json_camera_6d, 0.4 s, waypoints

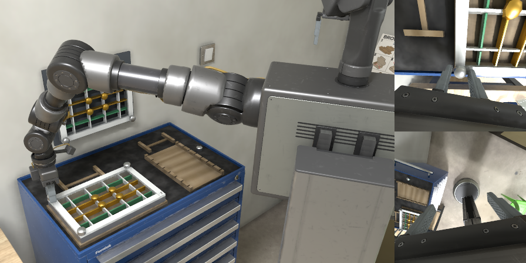R 427 -274 1237, -3 87 49, 96 15 -22, 110. L -458 199 1264, -2 87 49, 50 43 -75, 34. Base. Camera 850, 3 -87 -49
{"right": {"position": [0.427, -0.274, 1.237], "rotation": [0.264, -0.464, 0.845, 0.964, 0.152, -0.218], "gripper": 0.110}, "left": {"position": [-0.458, 0.199, 1.264], "rotation": [0.864, -0.228, 0.448, 0.502, 0.434, -0.748], "gripper": 0.034}, "base": [0.000, 0.000, 0.000]}

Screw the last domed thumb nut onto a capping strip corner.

{"right": {"position": [0.427, -0.274, 1.237], "rotation": [0.264, -0.465, 0.845, 0.964, 0.152, -0.218], "gripper": 0.110}, "left": {"position": [-0.452, 0.180, 1.261], "rotation": [0.855, -0.233, 0.462, 0.517, 0.431, -0.739], "gripper": 0.034}, "base": [0.000, 0.000, 0.000]}
